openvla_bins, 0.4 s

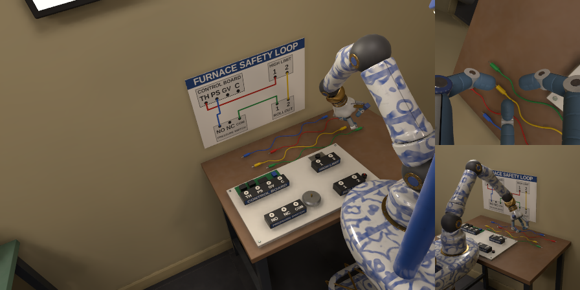R 575 -104 1248, 64 45 62, -68 71 19, 33, tips 0 -25 132, 21 12 133, -21 12 133. Base. Camera 947, -19 -75 -63

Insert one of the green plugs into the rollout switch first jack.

162 124 162 132 135 120 61 128 128 128 128 128 128 128 128 128 128 128 128
